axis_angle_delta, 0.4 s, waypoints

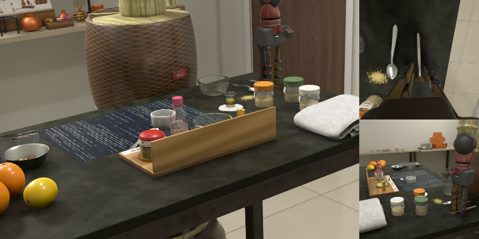R 442 189 21, 1 0 -100, 6 100 0, 32. Camera 1656 -1291 540, -71 63 -32, 68 73 -6

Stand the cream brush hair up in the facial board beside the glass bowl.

position: 0.0 0.0 -0.4; rotation: -0.80 0.58 0.11 0.1; gripper: 0.0
